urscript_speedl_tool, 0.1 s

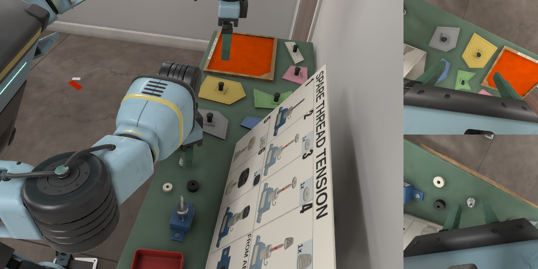R -30 571 524, 1 100 1, -45 0 89, 44. L 74 422 786, 0 100 0, 6 0 100, 110. Camera 602, 2 69 72, 100 -3 0

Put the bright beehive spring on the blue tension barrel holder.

speedl(in_tool([-0.002, -0.002, 0.019, 0.00, 0.00, 0.00]), a=5) # right
rq_move(152) # right
speedl(in_tool([0.000, 0.000, 0.000, 0.00, 0.00, 0.00]), a=5) # left
rq_move(0) # left
